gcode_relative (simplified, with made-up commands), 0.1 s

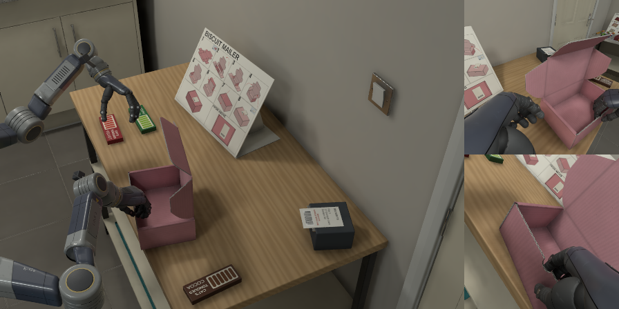R 540 -33 871, 2 0 -100, 92 39 2, 0, tips 17 54 121, 21 71 125, 4 61 124, -13 65 122, -28 67 109. L 604 232 1026, -32 -56 -77, -87 50 -1, 70, tips 15 -4 125, 21 -89 126, 4 -90 125, -13 -90 122, -28 -92 108. Base. Camera 299 -1198 2092, 33 68 -65, 90 -44 0

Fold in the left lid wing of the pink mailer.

T1 G91 G1 X-0.8 Y-0.7 Z-0.4 A-0.1 B0.0 C3.1 S0.0
T2 G91 G1 X0.0 Y0.0 Z0.0 A0.0 B0.0 C0.0 S70.4
